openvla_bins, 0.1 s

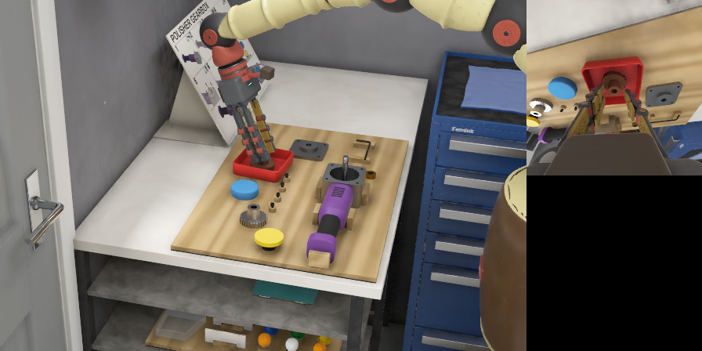R 2 -61 1955, 35 89 29, 42 -42 81, 40. Base. Camera 943, 2 -88 -48

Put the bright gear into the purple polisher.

128 127 127 128 128 128 78 128 128 128
